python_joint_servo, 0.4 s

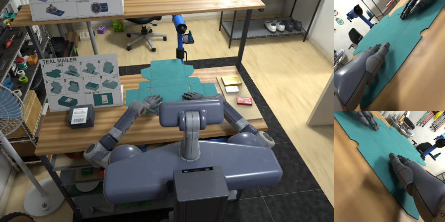R joints 42 58 -72 80 54 -49 1, 638 -148 834, 21 11 -97, 86 46 24, 31, tips 56 104 74, 27 144 97, 4 155 100, -17 145 97, -40 123 85. L joints 34 60 -73 79 48 -48 11, 640 89 834, 21 -11 -97, -85 47 -24, 30, tips 55 -104 74, 27 -144 97, 4 -154 100, -18 -145 98, -40 -123 85. Torso joints 483. Base. Camera -448 112 1926, 70 -6 -71, -11 -99 -2
right.servo_j([0.737, 1.020, -1.249, 1.395, 0.940, -0.858, 0.024])
right.gripper.move(0.031)
right.move_thumb(0.056, 0.104, 0.074)
right.move_index(0.027, 0.144, 0.097)
right.move_middle(0.004, 0.155, 0.100)
right.move_ring(-0.017, 0.145, 0.097)
right.move_little(-0.040, 0.123, 0.085)
left.servo_j([0.600, 1.053, -1.282, 1.377, 0.839, -0.845, 0.197])
left.gripper.move(0.030)
left.move_thumb(0.055, -0.104, 0.074)
left.move_index(0.027, -0.144, 0.097)
left.move_middle(0.004, -0.154, 0.100)
left.move_ring(-0.018, -0.145, 0.098)
left.move_little(-0.040, -0.123, 0.085)
torso.move(0.483)
base.move(0.000, 0.000, 0.000)

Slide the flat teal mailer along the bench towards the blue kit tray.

right.servo_j([0.945, 0.953, -1.327, 1.615, 1.028, -0.940, -0.108])
right.gripper.move(0.016)
right.move_index(0.027, 0.143, 0.098)
right.move_middle(0.005, 0.147, 0.108)
right.move_ring(-0.017, 0.143, 0.099)
right.move_little(-0.040, 0.122, 0.086)
left.servo_j([0.796, 0.990, -1.359, 1.605, 0.933, -0.912, 0.065])
left.gripper.move(0.015)
left.move_thumb(0.056, -0.104, 0.075)
left.move_index(0.027, -0.141, 0.100)
left.move_middle(0.006, -0.148, 0.108)
left.move_ring(-0.017, -0.143, 0.100)
